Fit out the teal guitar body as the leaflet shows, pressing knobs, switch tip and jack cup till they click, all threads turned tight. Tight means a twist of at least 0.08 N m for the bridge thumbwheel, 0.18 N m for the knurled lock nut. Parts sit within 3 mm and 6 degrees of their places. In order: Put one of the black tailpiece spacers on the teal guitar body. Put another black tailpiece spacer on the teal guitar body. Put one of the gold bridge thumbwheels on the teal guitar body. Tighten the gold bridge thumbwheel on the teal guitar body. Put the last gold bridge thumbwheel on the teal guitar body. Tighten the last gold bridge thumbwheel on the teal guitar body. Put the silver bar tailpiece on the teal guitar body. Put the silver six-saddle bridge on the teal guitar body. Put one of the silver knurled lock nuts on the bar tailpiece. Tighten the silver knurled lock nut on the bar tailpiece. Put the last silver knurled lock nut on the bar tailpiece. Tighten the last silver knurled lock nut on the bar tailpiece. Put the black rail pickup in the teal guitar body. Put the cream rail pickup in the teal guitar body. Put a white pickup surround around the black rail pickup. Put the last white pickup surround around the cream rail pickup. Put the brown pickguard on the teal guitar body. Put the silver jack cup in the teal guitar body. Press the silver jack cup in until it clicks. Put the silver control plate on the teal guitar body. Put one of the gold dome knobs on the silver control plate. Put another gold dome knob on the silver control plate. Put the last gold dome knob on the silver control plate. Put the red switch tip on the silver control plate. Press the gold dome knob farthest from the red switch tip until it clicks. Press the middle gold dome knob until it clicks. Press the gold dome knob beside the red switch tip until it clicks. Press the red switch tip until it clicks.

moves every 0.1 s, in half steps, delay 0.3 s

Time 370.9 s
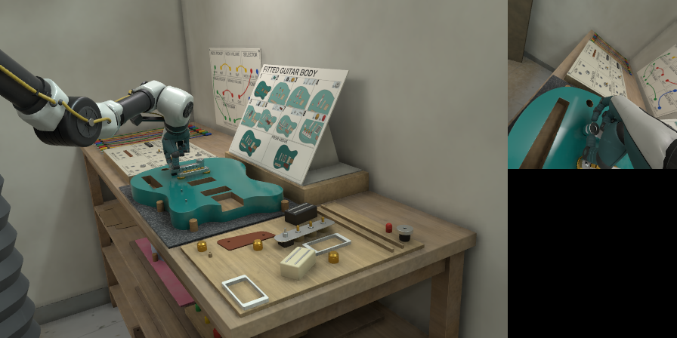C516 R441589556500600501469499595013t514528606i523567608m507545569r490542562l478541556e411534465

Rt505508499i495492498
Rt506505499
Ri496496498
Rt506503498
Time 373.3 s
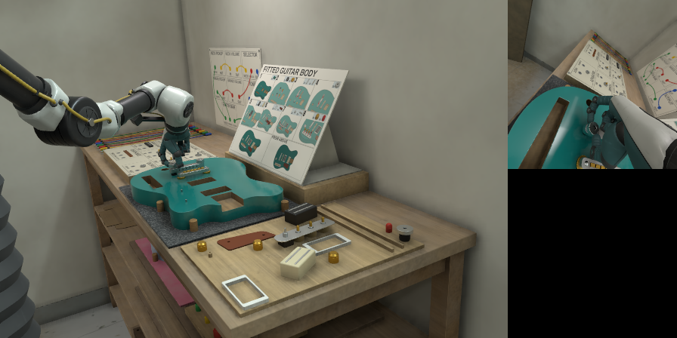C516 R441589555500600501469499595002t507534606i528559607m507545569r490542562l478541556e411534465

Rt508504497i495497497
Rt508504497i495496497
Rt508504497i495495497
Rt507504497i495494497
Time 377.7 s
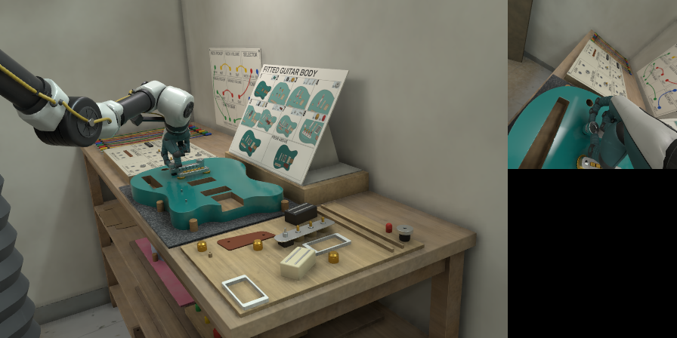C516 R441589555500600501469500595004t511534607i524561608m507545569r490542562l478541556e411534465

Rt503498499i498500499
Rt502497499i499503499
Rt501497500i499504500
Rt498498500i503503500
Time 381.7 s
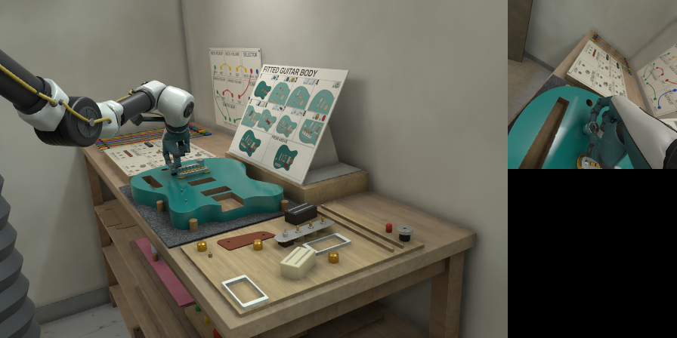C516 R441589555500600501469499595006t514533607i522563608m507545569r490542562l478541556e411534465

Rt502497500i500504500
Rt501497500i500504500
Rt496498500i503503500
Rt491500500i509500500
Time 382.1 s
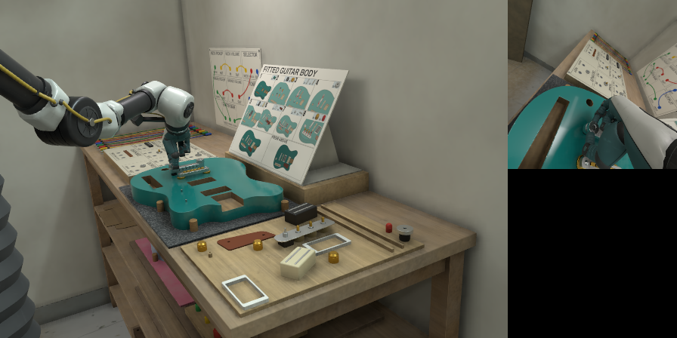C516 R441589555500600501469500595009t519530606i518564608m507545569r490542562l478541556e411534465

Rt487502500i512497500
Rt488503500i509495500
Rt495505499i504494499
Rt501507499i498493499
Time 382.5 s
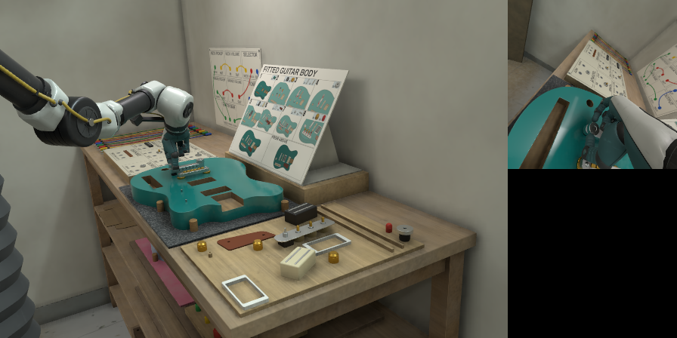C516 R441589556500600501469499595013t515528607i521567608m507545569r490542562l478541556e411534465

Rt506508498i496492498
Rt506506499i496494498
hold
Rt505504499i496496498
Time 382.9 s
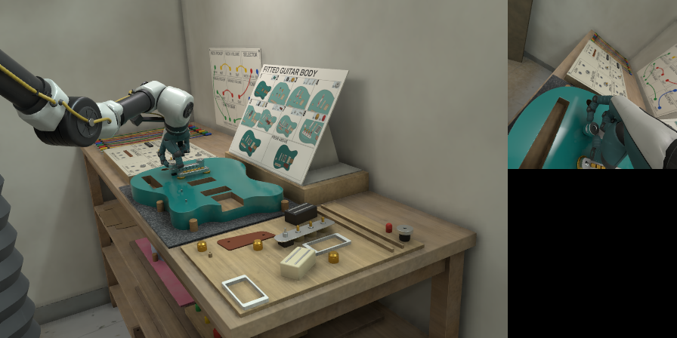C516 R441589556500600501469500595005t506533606i530560607m507545569r490542562l478541556e411534465

Rt506503498i495497498
Rt508503498i495497498
Rt509503497i495497497
Rt509504497i495496497
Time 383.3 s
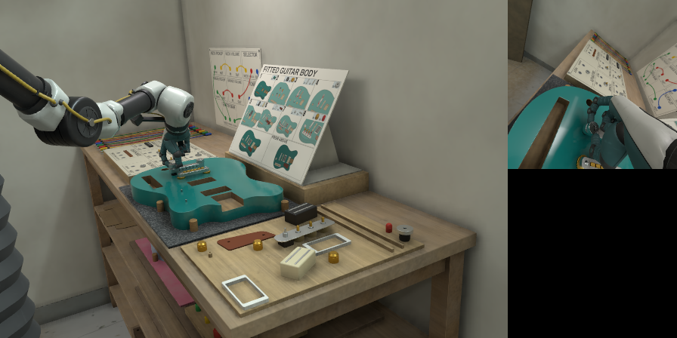C516 R441589555500600501469500595003t509534607i526559608m507545569r490542562l478541556e411534465

R496498500t508504497i495495497
hold
Rt503498499i498500499
Rt502497499i499503499
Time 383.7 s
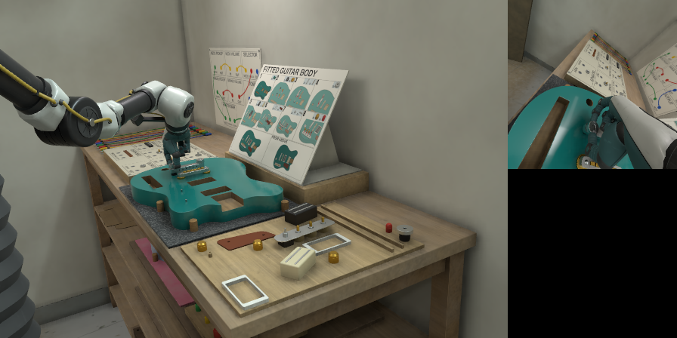C516 R441589555500600501469500595006t515533607i521563608m507545569r490542562l478541556e411534465

Rt501497500i499504500
Rt499498500i502503500
Rt493499500i506501500
Rt488501500i511498500
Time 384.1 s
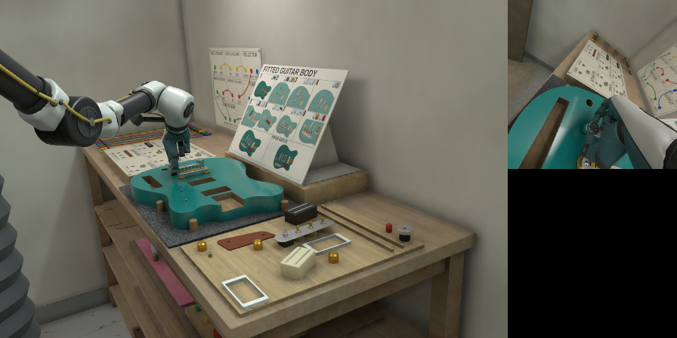C516 R441589555500600501469500595010t519529606i518565607m507545569r490542562l478541556e411534465

Rt487503500i511496500
Rt492504500i506495500
Rt499506499i501493499
Rt504508498i496492498
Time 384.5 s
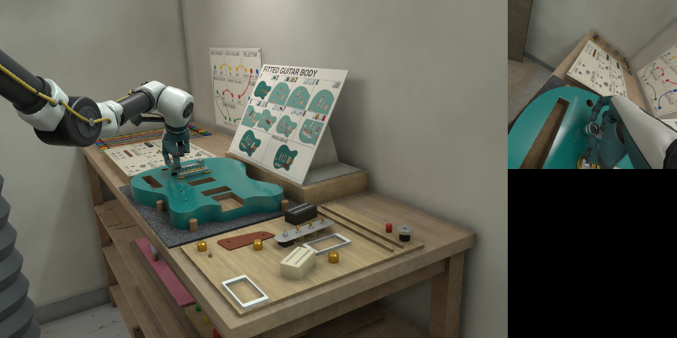C516 R441589556500600501469499595012t510528607i526566608m507545569r490542562l478541556e411534465

Rt506508498i496492498
Rt505505499i496496499
Rt505504499
Rt506503498i496497498
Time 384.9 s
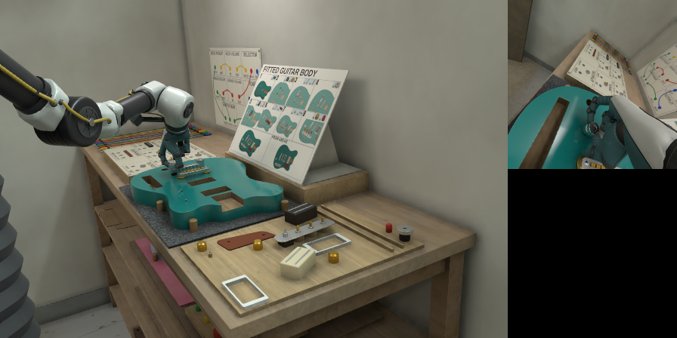C516 R441589555500600501469500595002t507535606i528558607m507545569r490542562l478541556e411534465

Rt507503497i495497497
Rt508503497i495497497
Rt509503497i495496497
Rt508504497i496495497
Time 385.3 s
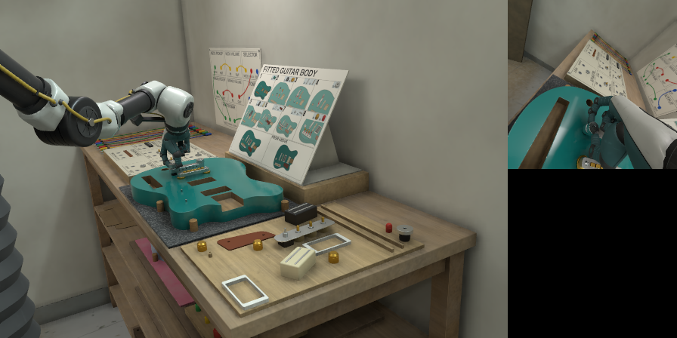C516 R441589555500600501469500595004t510534607i525560608m507545569r490542562l478541556e411534465

Rt507504497i497494497
hold
Rt502498500i498501500
Rt502497500i499504500
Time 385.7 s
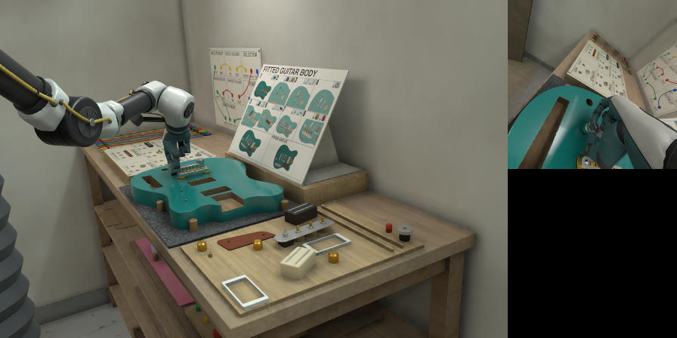C516 R441589555500600501469500595007t516532607i520563608m507545569r490542562l478541556e411534465

Rt501497500
Rt496498499i505503500
Rt490500500i510499500
Rt486502500i512496500
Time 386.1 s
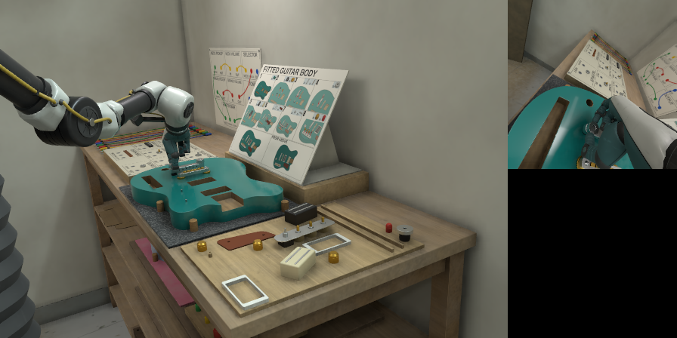C516 R441589555500600501469499595011t519529607i518565608m507545569r490542562l478541556e411534465

Rt490504500i508495500
Rt496506499i502494499
Rt502507499i497493498
Rt505508498i496492497
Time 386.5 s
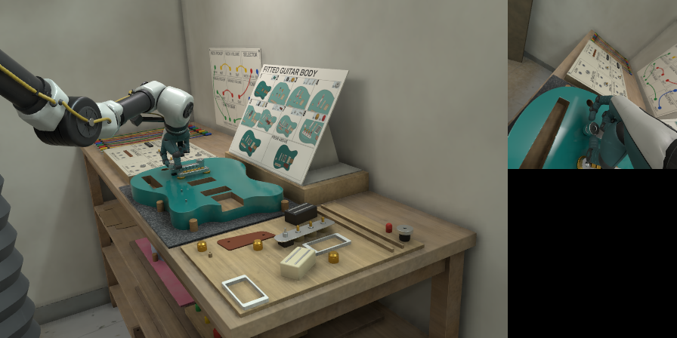C516 R441589556500600501469500595011t508529607i529564608m507545569r490542562l478541556e411534465

Rt506506499
Ri496496498
Rt506504498
Rt507503498i495497498
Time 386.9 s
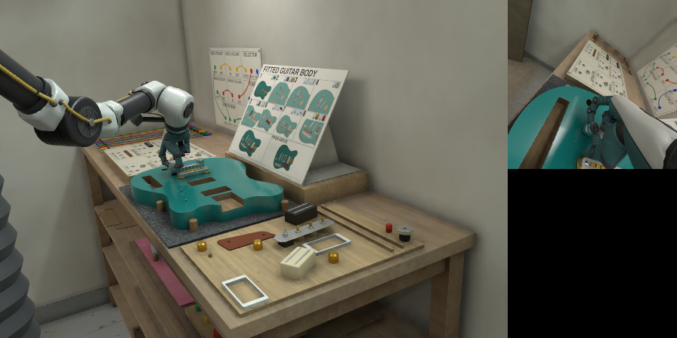C516 R441589556500600501469499595002t507534607i529559607m507545569r490542562l478541556e411534465

Rt508504497i495496497
Rt508504497i494496497
Rt508504497i495495497
Rt507504497i496495497
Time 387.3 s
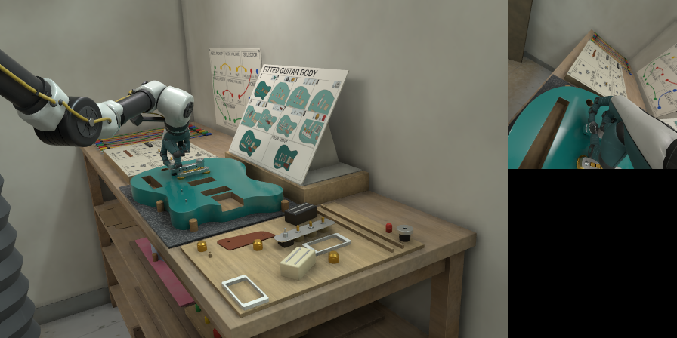C516 R441589555500600501469499595005t511533607i525561608m507545569r490542562l478541556e411534465

Rt506505497
Rt503498500i498500500
Rt502497500i498503500
Rt501497499i499504500
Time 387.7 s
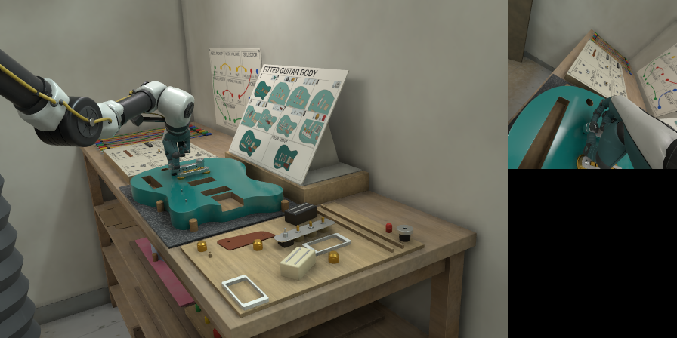C516 R441589555500600501469500595007t517532607i519563608m507545569r490542562l478541556e411534465

Rt498498499i503503500
Rt492500500i508501500
Rt488502500i512497500
Rt488503500i510496500
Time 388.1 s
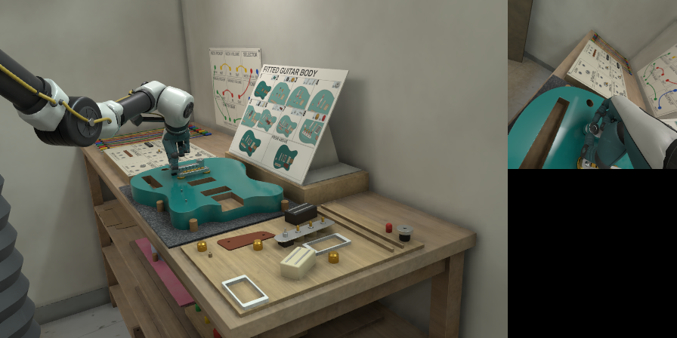C516 R441589556500600501469499595012t519529606i517566608m507545569r490542562l478541556e411534465

Rt493504499i504495499
Rt500506499i499493498
Rt504508499i496492498
Rt506507499i496493498
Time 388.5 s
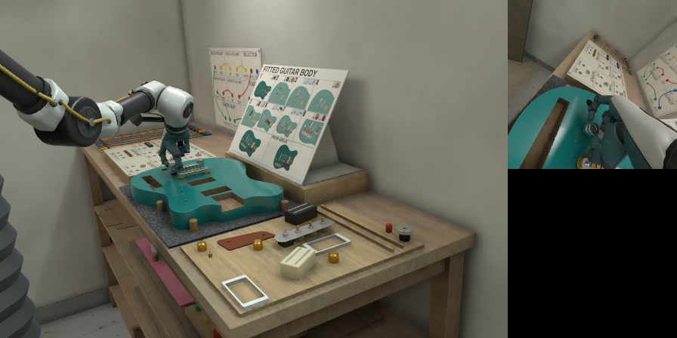C516 R441589556500600501469499595008t505531606i530563608m507545569r490542562l478541556e411534465

Rt505505499
Rt506504498i496496498
Rt506504498i495497498
Rt507504498
Rt508504497i495496497
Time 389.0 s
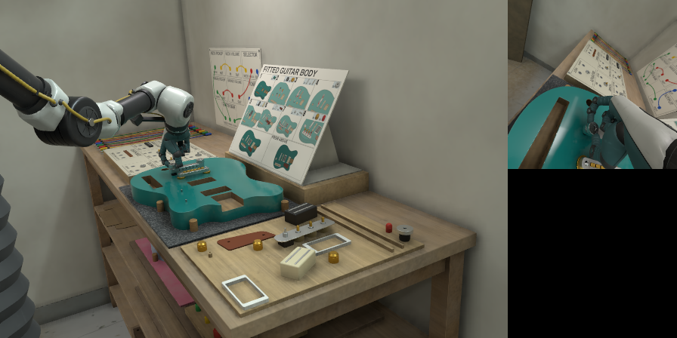C516 R441589555500600501469499595003t507534607i528559608m507545569r490542562l478541556e411534465

Rt508504497i494495497
Rt508504497
Rt507505497
R496498500t503499499i498499499
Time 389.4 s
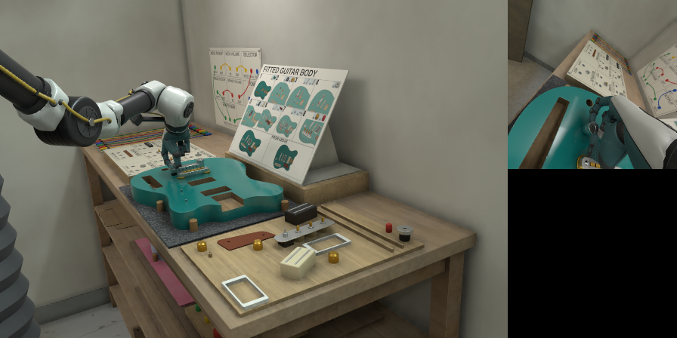C516 R441589555500600501469499595005t512533607i525562608m507545569r490542562l478541556e411534465

Rt502498499i499502499
Rt502497499i499504500
Rt500498499i501504500
Rt494499500i505502500
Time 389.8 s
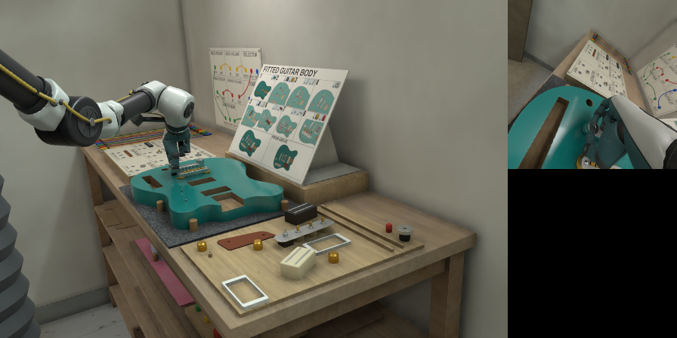C516 R441589555500600501469499595008t518531607i519563608m507545569r490542562l478541556e411534465

Rt489501500i510498500
Rt487503500i512496500
Rt491504500i507495500
Rt497506499i501494499
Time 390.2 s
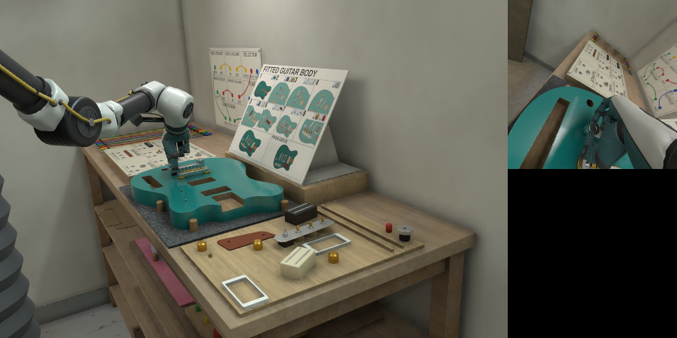C516 R441589556500600501469500595013t518528606i519567608m507545569r490542562l478541556e411534465

Rt503507499i497492498
Rt505508499i495492498
Rt506505499
Ri496496498
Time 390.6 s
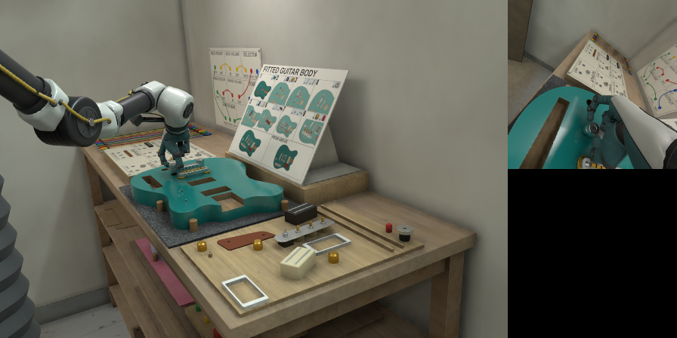C516 R441589556500600501469500595005t506533606i529561607m507545569r490542562l478541556e411534465

Rt506504498
Rt507503498i496497497
Rt508503497i495497497
Rt508503497i494497497
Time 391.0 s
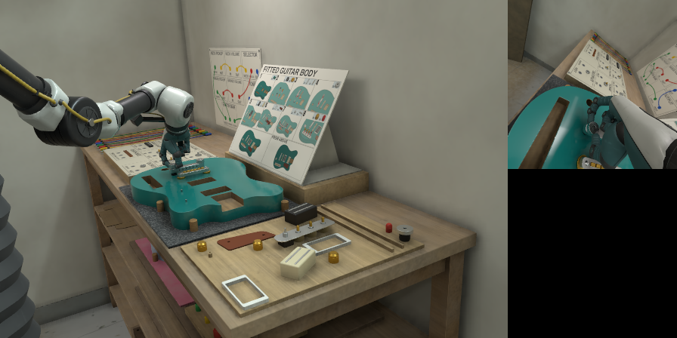C516 R441589555500600501469499595003t508534607i527559608m507545569r490542562l478541556e411534465

Rt508504497i495495497
Rt507504497i496494497
Rt506504497
Rt503498500i498501500
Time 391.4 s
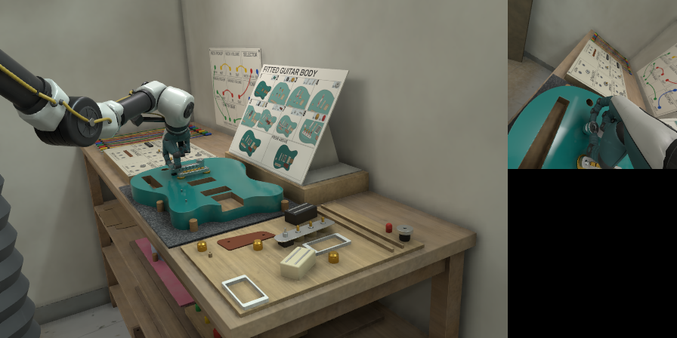C516 R441589555500600501469500595006t514533607i522563608m507545569r490542562l478541556e411534465

Rt502497500i499504500
Rt501497500
Rt497498499i504503499
Rt491500500i509500500
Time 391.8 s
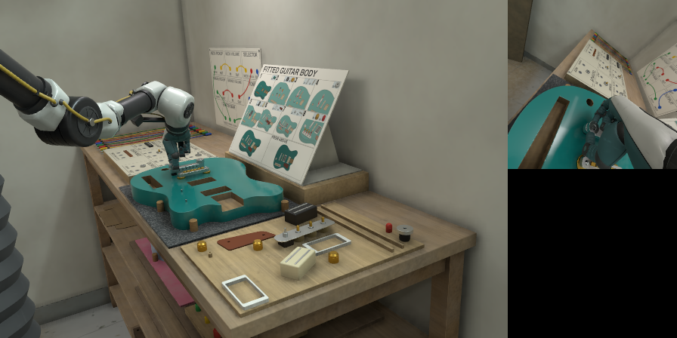C516 R441589555500600501469500595009t519531607i518564608m507545569r490542562l478541556e411534465

Rt487502500i512497500
Rt488503500i509495500
Rt495505499i504494499
Rt501507499i498493499
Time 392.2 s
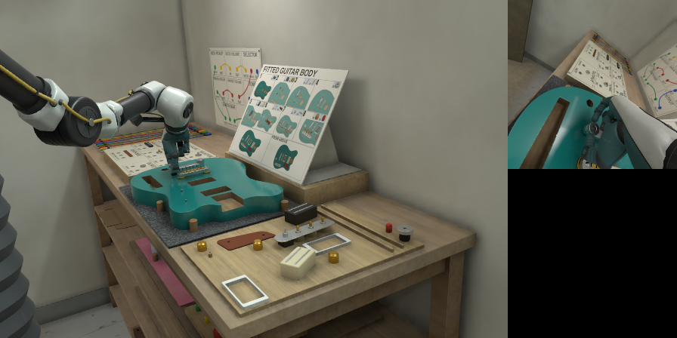C516 R441589556500600501469499595013t516528606i522567607m507545569r490542562l478541556e411534465

Rt505508498i496492498
Rt506506499i496494498
hold
Rt506504498i496496498
